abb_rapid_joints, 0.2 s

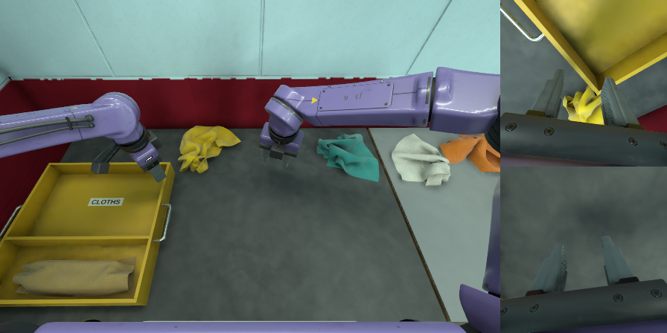R joints 117 24 56 99 85 72 64, 517 -74 122, 15 1 -99, -30 -95 -5, 46. L joints 125 56 47 114 -58 -81 26, 480 259 124, 8 0 -100, 72 69 6, 49. Torso joints 732. Base. Head 0 54. Camera 123 0 638, 58 0 -81, 0 -100 0
T_ROB_R: MoveAbsJ [117.0,23.5,55.5,99.4,84.7,72.0,64.5], vmax, fine, tool0;
T_ROB_R: g_MoveTo 46.0;
T_ROB_L: MoveAbsJ [125.1,56.4,46.7,113.5,-58.1,-80.9,26.0], vmax, fine, tool0;
T_ROB_L: g_MoveTo 49.3;
Set_torso [732.2];
Set_base [0.0,0.0,0.0];
Set_head [0.0,54.5];

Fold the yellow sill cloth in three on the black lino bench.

T_ROB_R: MoveAbsJ [112.6,17.5,56.4,90.3,83.5,68.3,54.1], vmax, fine, tool0;
T_ROB_R: g_MoveTo 43.0;
T_ROB_L: MoveAbsJ [121.4,49.1,48.5,108.3,-56.0,-78.4,25.1], vmax, fine, tool0;
T_ROB_L: g_MoveTo 46.3;
Set_head [-0.2,54.4];
